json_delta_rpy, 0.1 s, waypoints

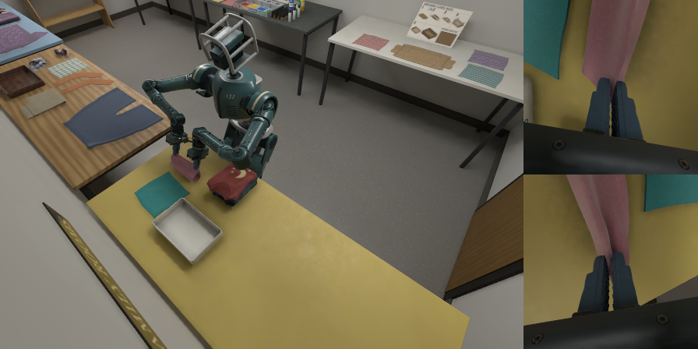R 411 -150 76, 39 -1 -92, 92 -2 39, 6. L 408 27 75, 38 -1 -92, -92 -1 -38, 5. Base. Camera 841 890 1125, -47 -41 -78, -64 76 -2

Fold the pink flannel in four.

{"right": {"position": {"x": -7.3, "y": 0.1, "z": -6.3}, "rotation": {"roll": -0.1, "pitch": -1.6, "yaw": 0.0}}, "left": {"position": {"x": -7.6, "y": 0.2, "z": -6.0}, "rotation": {"roll": 0.1, "pitch": -1.7, "yaw": 0.0}, "grip": 0.00}, "base": {"forward": 0.4, "left": 0.3, "turn_left": 0.0}}
